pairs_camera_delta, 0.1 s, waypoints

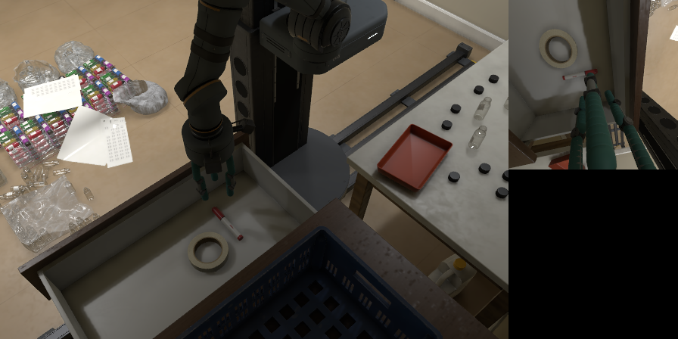R -87 40 1016, 2 60 80, -94 -25 22, 51. Camera 1551, -3 -61 -79

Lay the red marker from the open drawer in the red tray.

position x=+6 y=+26 z=+20 rotation rx=-0.4 ry=+0.2 rz=+0.1
